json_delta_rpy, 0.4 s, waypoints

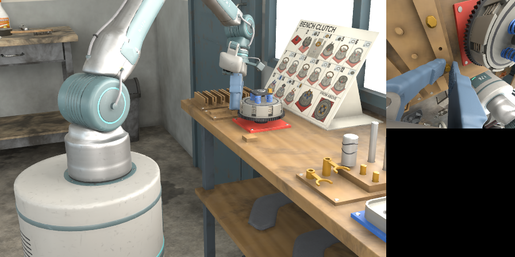R 529 158 25, -24 -25 -94, -63 -69 35, 13. Base. Camera -291 -1059 437, 46 83 -31, 87 -49 -3

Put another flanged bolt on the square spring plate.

{"arm": {"position": {"x": -0.4, "y": 0.1, "z": -0.4}, "rotation": {"roll": 0.1, "pitch": 0.0, "yaw": 0.0}, "grip": 0.00}}
